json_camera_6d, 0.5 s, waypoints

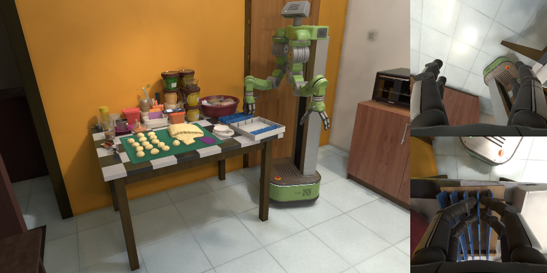R 343 -179 2221, 3 92 38, 48 32 -81, 5, tips 18 -10 147, 18 10 146, -18 10 146, -18 -10 147. L 658 -71 1697, 4 92 38, -74 -23 63, 126, tips 18 74 147, 18 -74 147, -18 -74 147, -18 74 147. Base. Camera 754, -4 -92 -39
{"right": {"position": [0.343, -0.179, 2.221], "rotation": [0.874, -0.211, 0.437, 0.484, 0.321, -0.814], "gripper": 0.005, "thumb": [0.018, -0.010, 0.147], "index": [0.018, 0.010, 0.146], "middle": [-0.018, 0.010, 0.146], "ring": [-0.018, -0.010, 0.147]}, "left": {"position": [0.658, -0.071, 1.697], "rotation": [-0.668, 0.313, -0.675, -0.743, -0.227, 0.630], "gripper": 0.126, "thumb": [0.018, 0.074, 0.147], "index": [0.018, -0.074, 0.147], "middle": [-0.018, -0.074, 0.147], "ring": [-0.018, 0.074, 0.147]}, "base": [0.000, 0.000, 0.000]}

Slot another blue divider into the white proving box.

{"right": {"position": [0.343, -0.176, 2.222], "rotation": [0.874, -0.209, 0.438, 0.485, 0.321, -0.814], "gripper": 0.000, "thumb": [0.018, -0.005, 0.147], "index": [0.018, 0.005, 0.146], "middle": [-0.018, 0.005, 0.146], "ring": [-0.018, -0.006, 0.146]}, "left": {"position": [0.658, -0.071, 1.697], "rotation": [-0.668, 0.314, -0.675, -0.743, -0.228, 0.629], "gripper": 0.126, "thumb": [0.018, 0.074, 0.147], "index": [0.018, -0.074, 0.147], "middle": [-0.018, -0.074, 0.147], "ring": [-0.018, 0.074, 0.147]}, "base": [0.000, 0.000, 0.000]}
